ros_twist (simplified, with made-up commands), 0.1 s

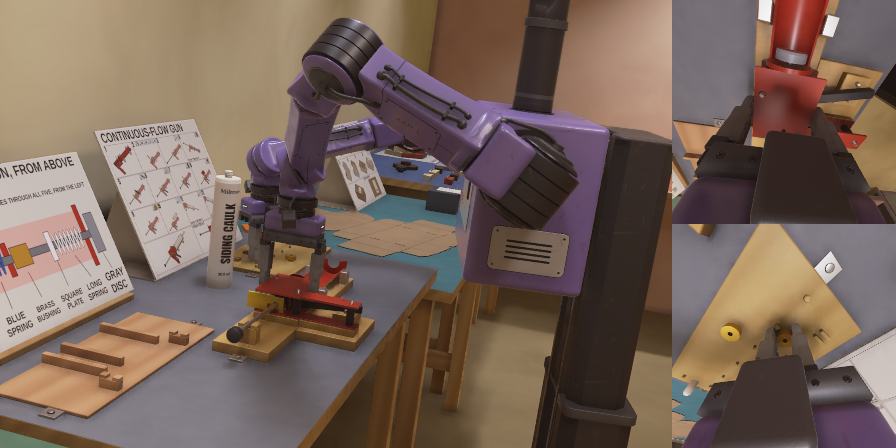R 517 -420 20, -1 -1 -100, 72 69 -1, 23. L 404 -66 70, 0 -1 -100, -98 19 0, 80. Base. Camera 227 1367 492, 7 -98 -21, -99 -10 12

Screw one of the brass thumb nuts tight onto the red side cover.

right_twist: {linear: {x: 0.000, y: 0.000, z: 0.000}, angular: {x: 0.00, y: 0.00, z: 0.00}}
right_gripper: {position: 0.020}
left_twist: {linear: {x: 0.002, y: -0.002, z: -0.007}, angular: {x: 0.00, y: 0.00, z: 0.00}}
left_gripper: {position: 0.073}
cmd_vel: {linear: {x: 0.000, y: 0.000}, angular: {z: 0.00}}
